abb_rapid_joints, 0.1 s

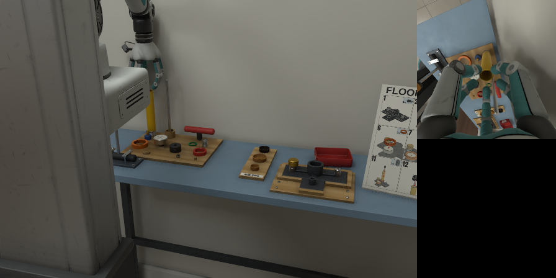R joints -13 68 51 0 61 88, 760 165 963, 0 0 -100, 26 -97 0, 40, tips 0 -28 146, 26 -8 146, 17 22 146, -17 22 146, -26 -8 146. Torso joints 810. Base. Camera -592 -443 1356, 89 26 -38, 27 -96 -2
MoveAbsJ [-13.2,67.8,50.5,-0.1,61.4,88.2], vmax, fine, tool0;
g_MoveTo 39.6;
Set_thumb [0.0,-27.7,146.2];
Set_index [25.8,-8.5,146.2];
Set_middle [16.7,22.3,146.4];
Set_ring [-16.7,22.3,146.5];
Set_little [-26.0,-8.3,146.2];
Set_torso [809.8];
Set_base [0.0,0.0,0.0];

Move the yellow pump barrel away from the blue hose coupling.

MoveAbsJ [-13.1,68.4,50.1,-0.1,61.4,88.1], vmax, fine, tool0;
g_MoveTo 40.0;
Set_thumb [0.0,-26.9,146.2];
Set_index [26.0,-8.6,146.2];
Set_middle [16.7,22.5,146.4];
Set_ring [-16.7,22.2,146.5];
Set_little [-26.2,-8.2,146.2];
Set_base [0.0,-0.1,0.0];
